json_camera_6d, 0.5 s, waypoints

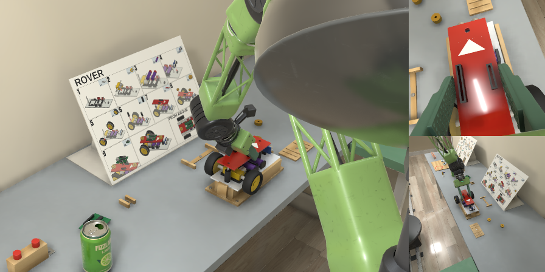R 108 42 1635, 38 37 85, 79 35 -51, 55. Base. Camera 1794, 4 -85 -53
{"arm": {"position": [0.108, 0.042, 1.635], "rotation": [0.487, -0.860, 0.154, 0.786, 0.355, -0.506], "gripper": 0.055}, "base": [0.000, 0.000, 0.000]}

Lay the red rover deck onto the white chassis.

{"arm": {"position": [0.108, 0.047, 1.639], "rotation": [0.487, -0.860, 0.154, 0.786, 0.355, -0.506], "gripper": 0.046}, "base": [0.000, 0.000, 0.000]}
